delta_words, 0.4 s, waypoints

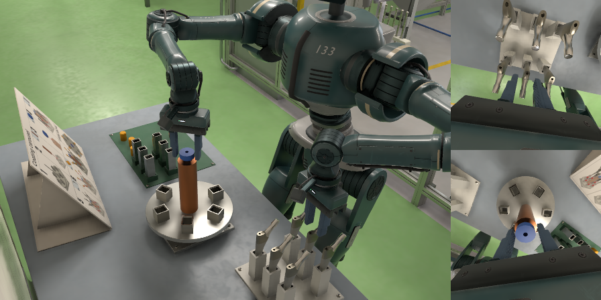R -90 663 937, 0 100 0, -98 0 22, 47. L 208 727 753, -1 100 -1, -51 0 86, 33. Base. Camera 895, 1 57 82, 100 -1 0

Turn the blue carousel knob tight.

R right 0 tipaway 0 close 47 L right 0 B500500500
